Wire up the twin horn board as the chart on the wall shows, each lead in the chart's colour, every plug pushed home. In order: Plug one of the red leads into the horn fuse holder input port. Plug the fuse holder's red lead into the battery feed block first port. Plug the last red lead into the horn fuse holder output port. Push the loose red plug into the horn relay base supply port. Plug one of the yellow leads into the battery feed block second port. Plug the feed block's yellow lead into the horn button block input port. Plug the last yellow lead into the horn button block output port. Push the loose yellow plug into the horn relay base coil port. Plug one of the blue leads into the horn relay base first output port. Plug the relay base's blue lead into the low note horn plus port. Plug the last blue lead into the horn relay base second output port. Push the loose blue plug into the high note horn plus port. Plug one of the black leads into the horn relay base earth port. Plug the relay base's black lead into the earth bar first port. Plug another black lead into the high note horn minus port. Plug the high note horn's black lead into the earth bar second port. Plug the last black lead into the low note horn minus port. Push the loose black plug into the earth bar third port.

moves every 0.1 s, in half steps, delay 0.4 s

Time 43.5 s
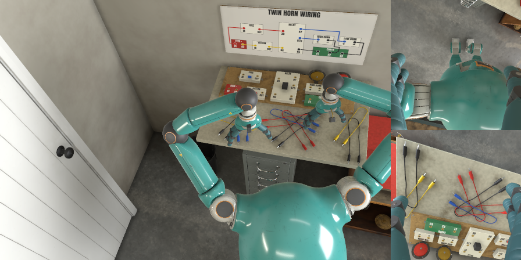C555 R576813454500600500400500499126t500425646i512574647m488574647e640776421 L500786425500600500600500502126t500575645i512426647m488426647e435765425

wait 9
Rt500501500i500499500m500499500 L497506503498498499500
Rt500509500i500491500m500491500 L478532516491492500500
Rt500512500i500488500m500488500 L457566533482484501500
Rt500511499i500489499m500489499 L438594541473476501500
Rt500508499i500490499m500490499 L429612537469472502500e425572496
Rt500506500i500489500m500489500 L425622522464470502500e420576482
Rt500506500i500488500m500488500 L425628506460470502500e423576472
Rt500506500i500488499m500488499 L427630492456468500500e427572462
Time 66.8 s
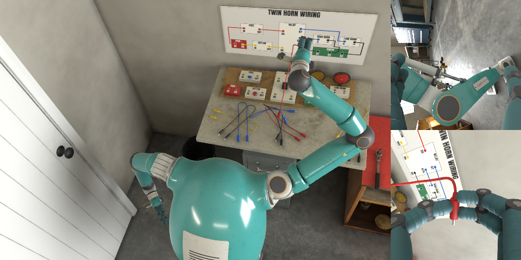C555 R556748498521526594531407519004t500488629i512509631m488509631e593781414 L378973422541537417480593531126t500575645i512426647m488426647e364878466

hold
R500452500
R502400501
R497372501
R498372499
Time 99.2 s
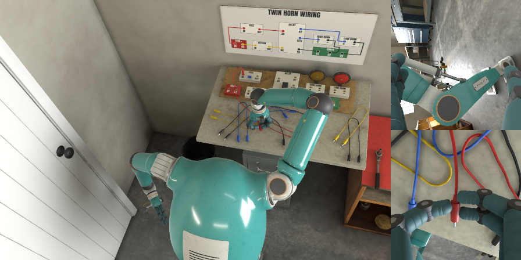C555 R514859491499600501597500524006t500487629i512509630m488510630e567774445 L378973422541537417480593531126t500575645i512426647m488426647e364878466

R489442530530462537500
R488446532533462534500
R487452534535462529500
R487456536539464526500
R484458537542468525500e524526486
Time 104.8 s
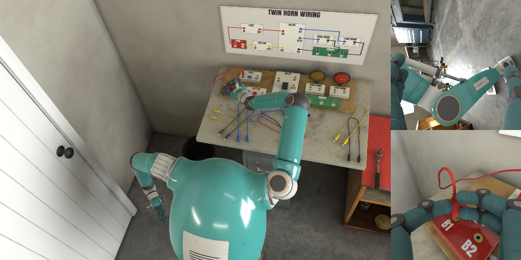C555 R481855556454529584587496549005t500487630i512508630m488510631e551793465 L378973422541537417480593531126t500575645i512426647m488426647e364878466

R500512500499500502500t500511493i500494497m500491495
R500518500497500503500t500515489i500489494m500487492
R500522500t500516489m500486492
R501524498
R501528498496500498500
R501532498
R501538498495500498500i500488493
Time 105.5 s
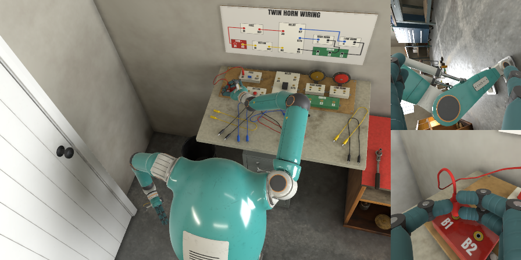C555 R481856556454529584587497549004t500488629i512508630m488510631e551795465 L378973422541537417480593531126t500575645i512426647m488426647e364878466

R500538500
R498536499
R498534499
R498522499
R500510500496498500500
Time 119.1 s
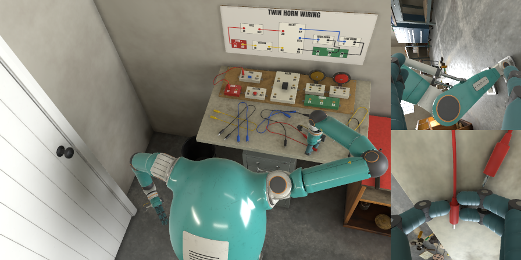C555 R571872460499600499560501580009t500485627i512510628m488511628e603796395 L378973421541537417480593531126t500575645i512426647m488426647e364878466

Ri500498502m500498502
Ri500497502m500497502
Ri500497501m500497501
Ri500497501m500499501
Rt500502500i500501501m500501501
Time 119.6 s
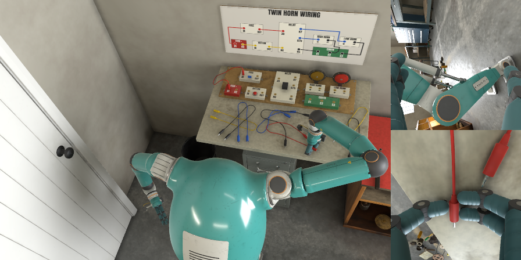C555 R571872460499600499560501580009t500483628i512509629m488510629e603796395 L378973422541537417480593531126t500575645i512426647m488426647e364878466

Rt500504499i500501500m500499500
Rt500505499i500499500
hold
hold
Rm500498500
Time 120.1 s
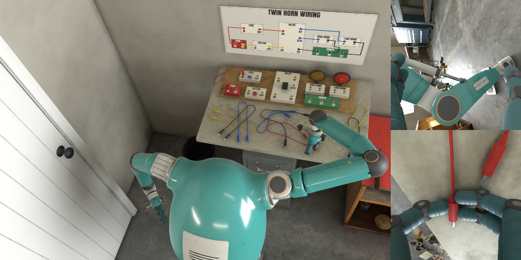C555 R571872460499600499560501580008t500483628i512507629m488509629e603796395 L378973422541537417480593531126t500575645i512426647m488426647e364878466

R501506498
R501498498
R501486498
R500474500t500504499i500497499m500497499
R500474500m500496499
hold
Ri500496498
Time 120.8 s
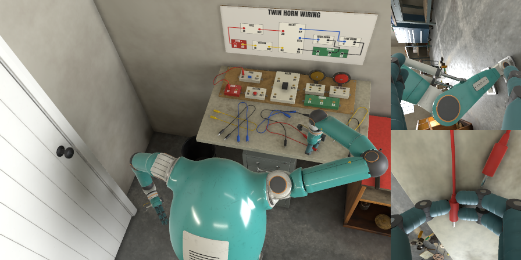C555 R571871460499600499560502580006t500485629i512508630m488509630e603796395 L378973422541537417480593531126t500575645i512426647m488426647e364878466

hold
hold
R502502501501500498500
R504504502
R502514501503500499500
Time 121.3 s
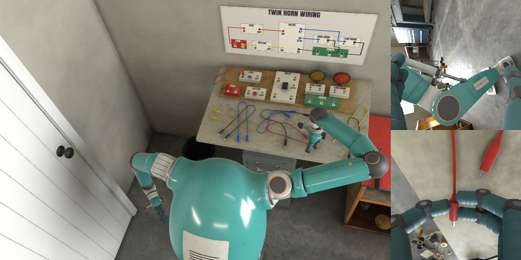C555 R571868460499600499560502580006t500485630i512508630m488509630e603796394 L378973422541537417480593531126t500575645i512426647m488426647e364878466

R500522500
R501516498
R500506500
hold
hold
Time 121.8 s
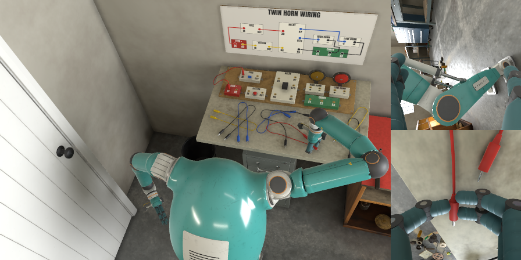C555 R571871460500600500560500580006t500485630i512508630m488509630e603796394 L378973422541537417480593531126t500575645i512426647m488426647e364878466

Rt500505498i500497499
Rt500503498i500500499m500500499
Rt500499499i500506500m500505500
Rt500496500i500509500m500508500
Ri500508500m500508500
Rm500505500
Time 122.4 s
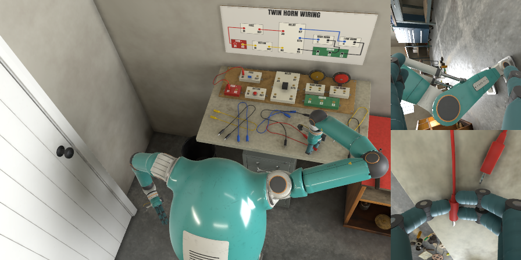C555 R571871460500600500560500580006t500485630i512508630m488509631e603797394 L378973422541537417480593531126t500575645i512426647m488426647e364878466

hold
hold
Ri500500501
hold
hold
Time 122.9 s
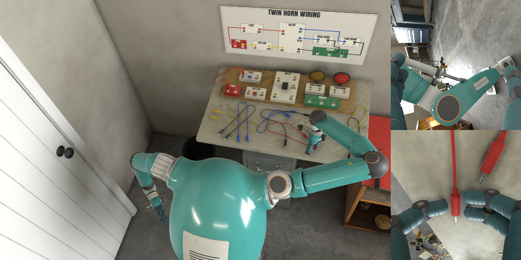C555 R571871460500600500560500580019t500482629i512517630m488518630e603797394 L378973422541537417480593531126t500575645i512426647m488426647e364878466

hold
R500498500
R500488500
R500476500
R500464500
R502460501
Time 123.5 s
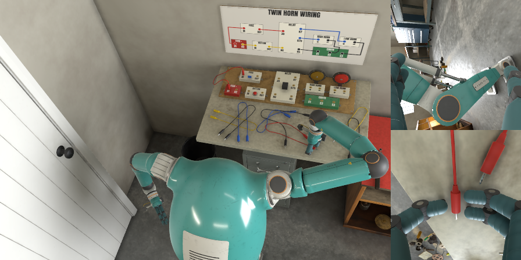C555 R571871460500600500560500580019t500481630i512517631m488518630e603797394 L378973422541537417480593531126t500575645i512426647m488426647e364878466

R500472500
R500490500
hold
hold
R496512505
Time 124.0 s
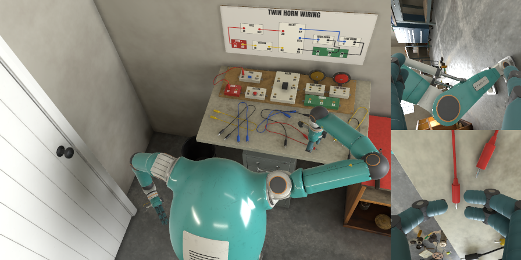C555 R571863460500600500559500580019t500481630i512517631m488518630e603796392 L378973422541537417480593531126t500575645i512426647m488426647e364878466

R490524507498502499500
R488532508498504499500
R488530508
R494528504
R497524501
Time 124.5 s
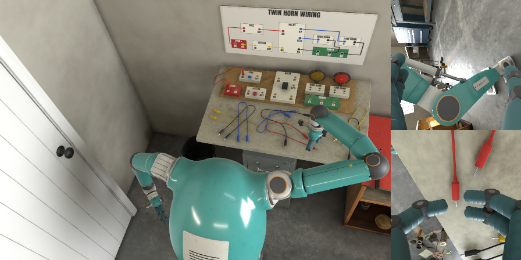C555 R571865461500600500560500580019t500481630i512517631m488518630e603796394 L378973422541537417480593531126t500575645i512426647m488426647e364878466

R500518500
R500512500
R500510500
Ri500502501
hold
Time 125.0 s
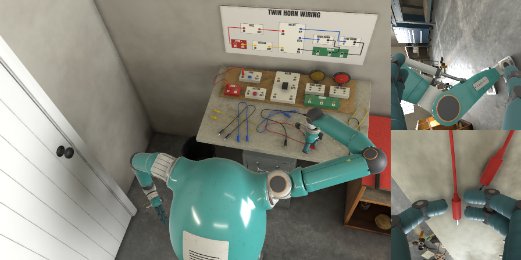C555 R569872462500600499561500579019t500481630i512517630m488518630e603796398 L378973422541537417480593531126t500575645i512426647m488426647e364878466

Ri500503502m500500501
Rt500500501i500502502
Rt500504501i500497502m500496501
R500510500i500497501
Rt500504501i500496501m500496501
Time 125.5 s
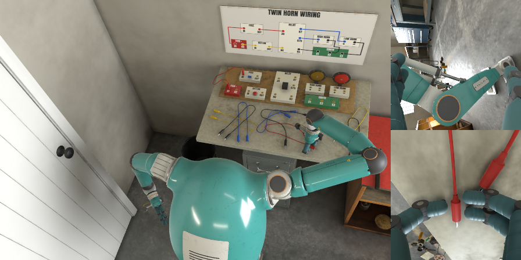C555 R569872462500600500561500579018t500482629i512516629m488518630e603796398 L378973421541537417480593531126t500575645i512426647m488426647e364878466

Rt500503501i500496501m500496501
R501510498t500503501i500496501m500496501
Rt500500501i500496501m500496501
Rt500499500i500501500m500499500
Rt500501499i500500499m500499499
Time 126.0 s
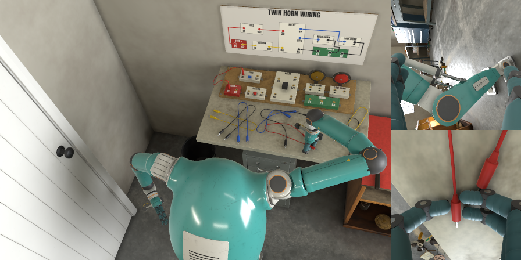C555 R569872462500600500561500579010t500486629i512512630m488514630e603796398 L378973421541537417480593531126t500575645i512426647m488426647e364878466

Rt500503498i500499499m500499499
Ri500499500
Rm500498500
hold
hold
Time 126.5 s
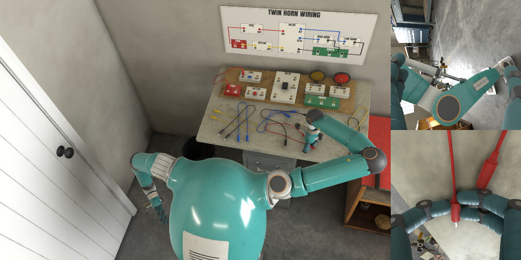C555 R569872462500600500561500579007t500486628i512510629m488512629e603796398 L378973422541537417480593531126t500575645i512426647m488426647e364878466

hold
R501502498
R501494498
R501484498e497490497
R500472500500502500500i500497499
R500474500t500503500m500497499
hold
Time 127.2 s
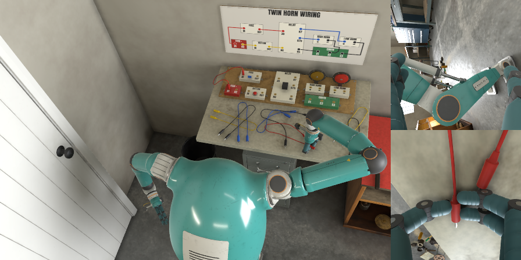C555 R569872462500600500561500579007t500487628i512510629m488512630e603796398 L378973422541537417480593531126t500575645i512426647m488426647e364878466

hold
hold
hold
R505472504501498503500t500505498i500496499m500496499
R508444506506498507500t500509495i500493497m500493497
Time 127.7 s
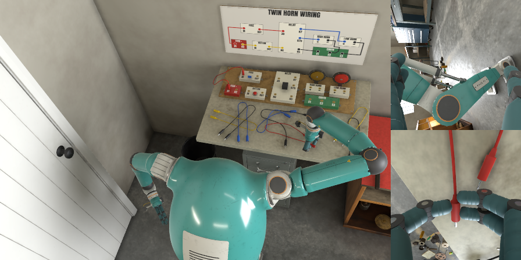C555 R569868462500600500562500579006t500487629i512509630m488511630e602794397 L378973422541537417480593531126t500575645i512426647m488426647e364878466

R512440507513500519500t500513491i500489494m500489494
R516448507522500534500t500513491i500489494m500489494
R519454506528498541500t500513492m500489494
R518456508531500540500
R518456510531502540500m500489494
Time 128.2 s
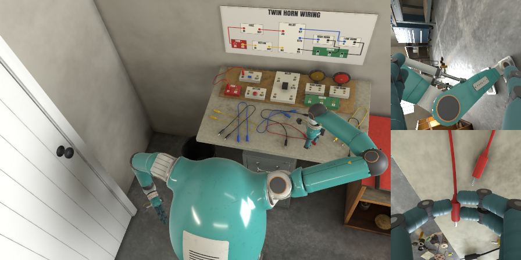C555 R570860463496600503561500579005t500488629i512509630m488511630e603796391 L378973422541537417480593531126t500575645i512426647m488426647e364878466

R517456512531504540500i500489494
R518456514532508540500
R518456514533510539500
R517454516534512537500
R514450517533514534500
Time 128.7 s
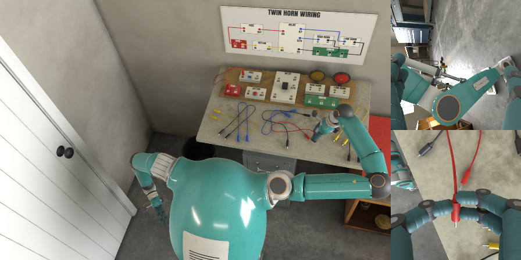C555 R574847466462588528561501579004t500488629i512508630m488510630e603805374 L378973422541537417480593531126t500575645i512426647m488426647e364878466

R513444519535520531500
R512438523537524525500
R509430528537528514500
R506426531538530499500
R502426531535530480500
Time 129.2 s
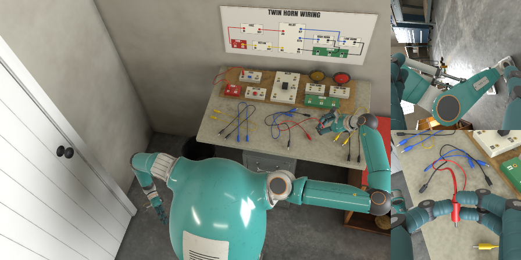C555 R578833471441558557569499572003t500488629i512508630m488510630e600812363 L378973422541537417480593531126t500575645i512426647m488426647e364878466

R496428529529528465500
R490434528525524452500
R486442527522520444500
R485450524518514440500
R484452521515510437500
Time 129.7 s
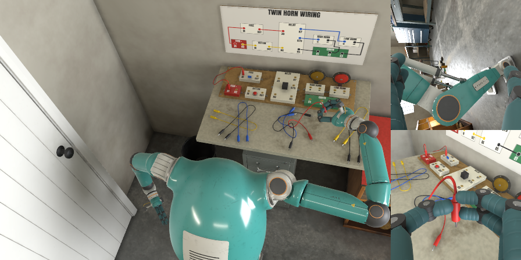C555 R580814479459534585584478549003t500488629i512508630m488510630e598814357 L378973422541537417480593531126t500575645i512426647m488426647e364878466

R484454521514508434500
R482456521512506433500
R475452522508502436500
R467446525506500446500
R457440529504500467500
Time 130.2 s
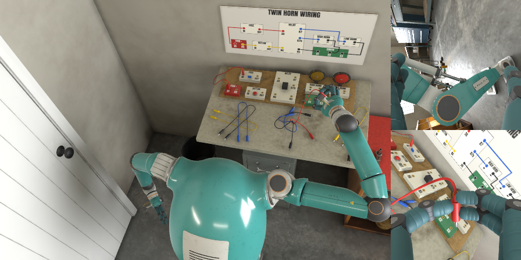C555 R576799485490531595564429530003t500488629i512508630m488510630e599805362 L378973422541537417480593531126t500575645i512426647m488426647e364878466

R447434531
R441432529
R435434524
R432436520e488456582
R430434520e479448578
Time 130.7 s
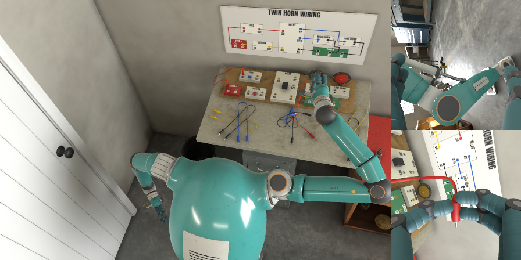C555 R568785492504526596527407524003t500488629i512508630m488510630e602797379 L378973422541537417480593531126t500575645i512426647m488426647e364878466

R434430517
R440428513e469456576
R455432509
R469438506
R481442503503500499500
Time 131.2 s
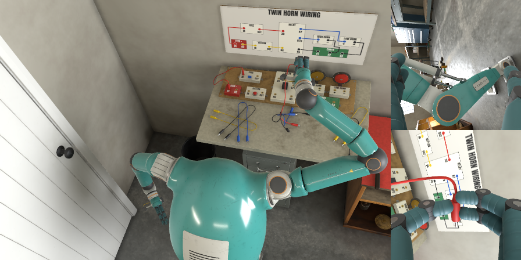C555 R550767498504526596527407524003t500488629i512508630m488510630e598785401 L378973422541537417480593531126t500575645i512426647m488426647e364878466

R491456500e484488530
R497476501
R501494503
hold
hold
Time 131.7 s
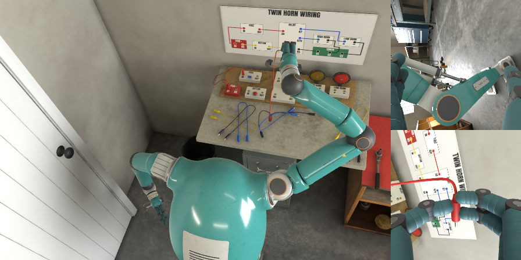C555 R540750499504526596527407524003t500488629i512508630m488510630e591777413 L378973422541537417480593531126t500575645i512426647m488426647e364878466

hold
hold
hold
hold
hold
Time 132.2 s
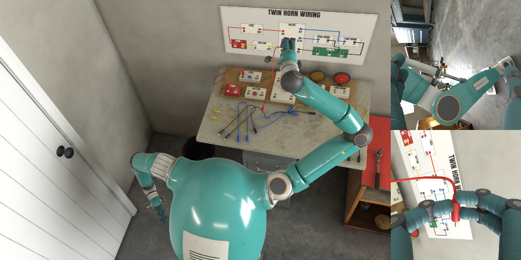C555 R540748500504526597527407524003t500488629i512508630m488510630e591777414 L378973422541537417480593531126t500575645i512426647m488426647e364878466

hold
hold
hold
hold
hold
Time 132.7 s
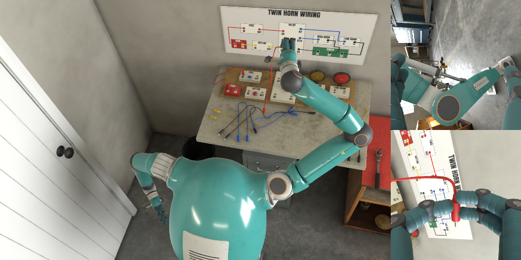C555 R540748500504526597527407524003t500488629i512508630m488510630e591777414 L378973422541537417480593531126t500575645i512426647m488426647e364878466

hold
hold
hold
hold
hold
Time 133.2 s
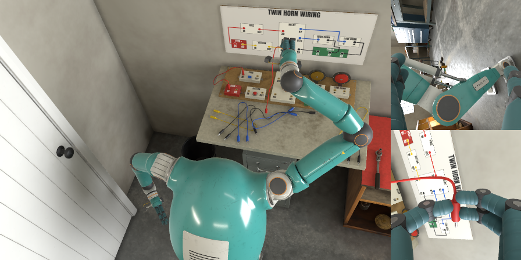C555 R540748500504526597527407524003t500488629i512508630m488510630e591777414 L378973422541537417480593531126t500575645i512426647m488426647e364878466

hold
hold
hold
hold
hold
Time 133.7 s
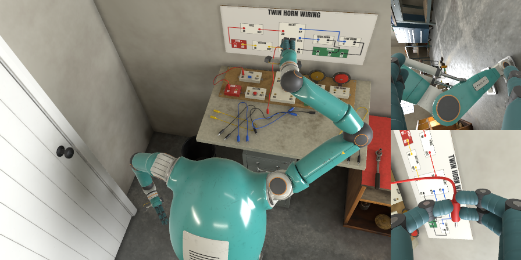C555 R540748500504526597527407524003t500488629i512508630m488510630e591777414 L378973422541537417480593531126t500575645i512426647m488426647e364878466

hold
hold
hold
hold
hold
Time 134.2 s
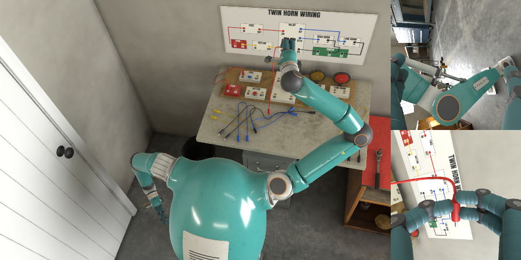C555 R540748500504526597527407524003t500488629i512508630m488510630e591777414 L378973422541537417480593531126t500575645i512426647m488426647e364878466

hold
hold
hold
hold
hold
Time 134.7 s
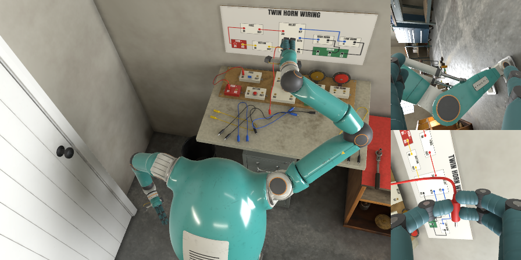C555 R540748500504526597527407524003t500488629i512508630m488510630e591777414 L378973422541537417480593531126t500575645i512426647m488426647e364878466

hold
hold
hold
hold
hold
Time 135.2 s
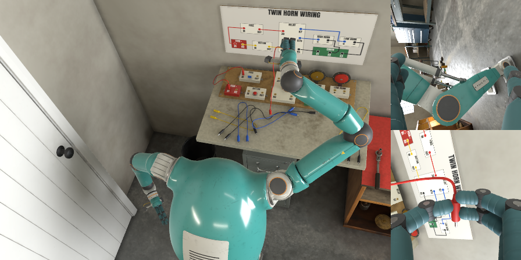C555 R540748500504526597527407524003t500488629i512508630m488510630e591777414 L378973422541537417480593531126t500575645i512426647m488426647e364878466

hold
hold
R499518467499500502500
R499540432498498505500t500510494i500491496m500491496
R502558407492490514500i500492496m500492496
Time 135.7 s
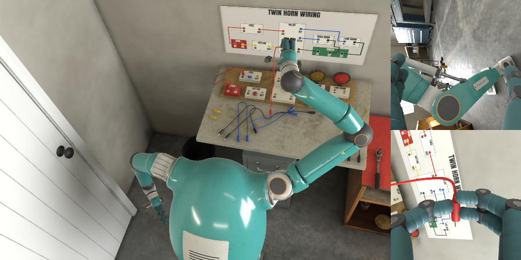C555 R540748500504526597527407524003t500488629i512508630m488510630e591777414 L378973422541537417480593531126t500575645i512426647m488426647e364878466

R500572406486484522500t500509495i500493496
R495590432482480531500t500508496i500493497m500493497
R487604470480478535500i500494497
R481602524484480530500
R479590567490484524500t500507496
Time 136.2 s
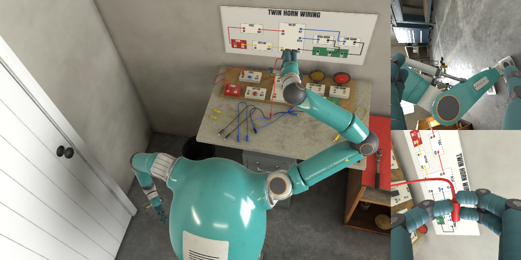C555 R540757485498529596532410528004t500488629i512508630m488510630e598784400 L378973422541537417480593531126t500575645i512426647m488426647e364878466

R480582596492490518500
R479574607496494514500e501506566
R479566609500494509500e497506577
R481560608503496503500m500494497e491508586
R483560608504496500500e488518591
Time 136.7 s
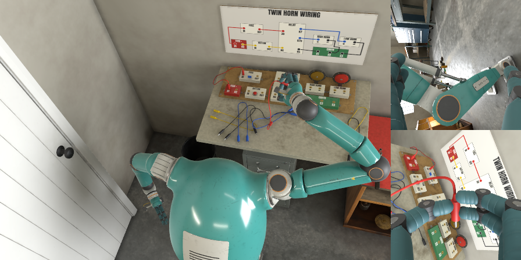C555 R536783488474538589547425546004t500488630i512508631m488510631e602793393 L378973422541537417480593531126t500575645i512426647m488426647e364878466

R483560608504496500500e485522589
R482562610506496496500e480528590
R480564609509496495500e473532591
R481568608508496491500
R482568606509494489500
